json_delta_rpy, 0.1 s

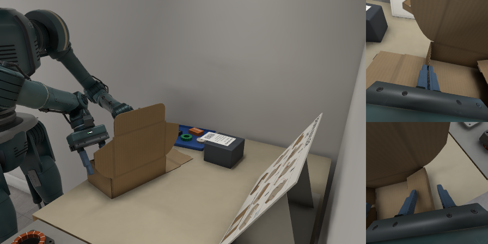R 434 -95 928, 49 -27 -83, -48 -88 0, 51. L 530 87 893, 74 -42 -53, -49 -87 0, 2. Base. Camera 896 -819 1408, -25 89 -37, 96 28 3

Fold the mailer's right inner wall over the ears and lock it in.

{"right": {"position": {"x": 2.2, "y": -1.8, "z": -8.0}, "rotation": {"roll": 0.1, "pitch": -0.9, "yaw": 0.1}}, "left": {"grip": 0.00}}
